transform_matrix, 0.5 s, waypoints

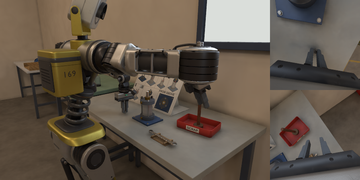R 361 -378 199, 37 -18 -91, -45 -89 0, 32. L 358 138 25, 0 0 -100, -99 15 0, 12. Base. Camera -364 -765 473, 64 72 -26, 74 -67 -2
right matrix: 0.815 -0.447 0.368 0.361 -0.410 -0.894 -0.179 -0.378 0.409 -0.005 -0.913 0.199; gripper: 0.032
left matrix: -0.154 -0.988 -0.001 0.358 -0.988 0.154 0.000 0.138 0.000 0.001 -1.000 0.025; gripper: 0.012
base: 0.000 0.000 0.000

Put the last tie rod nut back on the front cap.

right matrix: 0.815 -0.447 0.368 0.361 -0.410 -0.894 -0.179 -0.378 0.409 -0.005 -0.912 0.199
left matrix: 0.403 -0.915 -0.003 0.365 -0.915 -0.403 0.004 0.109 -0.005 0.001 -1.000 0.099; gripper: 0.000
